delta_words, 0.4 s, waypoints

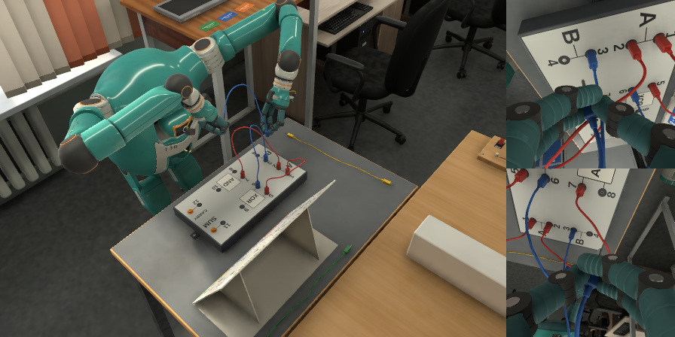R -145 855 1019, 35 89 31, -85 16 50, 0, tips 0 -9 145, 12 -2 143, -12 11 147. L 8 955 1128, -29 88 -38, 55 -17 -82, 0, tips 0 10 145, 12 1 143, -12 -11 147. Base. Camera 1109, -4 71 70, 100 5 0

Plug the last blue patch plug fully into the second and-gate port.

R right 10 down 90 away 7 tipaway 2 tipright 3t500509497i500499500m500482491 L left 28 down 30 away 7 tipnear 4 tipleft 3t500491496i500500499m500516492 B500500500
